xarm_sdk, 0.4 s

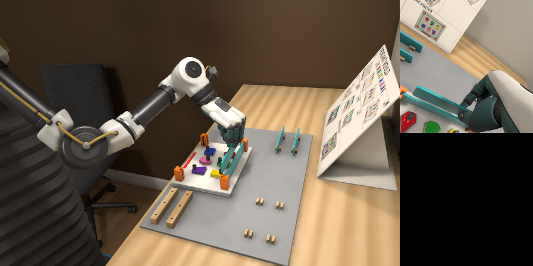R 444 -530 120, 0 -1 -100, 24 -97 1, 0, tips 15 39 124, 16 53 125, 7 44 66, -10 40 59, -21 40 53. Base. Camera -101 -979 559, 60 63 -49, 68 -73 -10
arm.set_servo_cartesian([443.7, -530.4, 120.0, 179.7, 0.0, 13.9])
arm.set_gripper_position(0)
arm.move_thumb(14.9, 38.8, 123.8)
arm.move_index(16.5, 52.6, 125.1)
arm.move_middle(6.6, 44.1, 66.5)
arm.move_ring(-9.6, 40.1, 59.0)
arm.move_little(-21.3, 40.5, 53.5)
base.move(0.0, 0.0, 0.0)

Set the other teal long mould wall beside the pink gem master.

arm.set_servo_cartesian([419.3, -422.9, 119.0, 179.9, 0.1, 13.9])
arm.set_gripper_position(1)
arm.move_thumb(16.9, 50.8, 119.8)
arm.move_index(18.4, 40.8, 120.3)
arm.move_middle(6.6, 45.1, 63.0)
arm.move_ring(-9.6, 41.1, 56.6)
arm.move_little(-21.4, 41.5, 51.3)
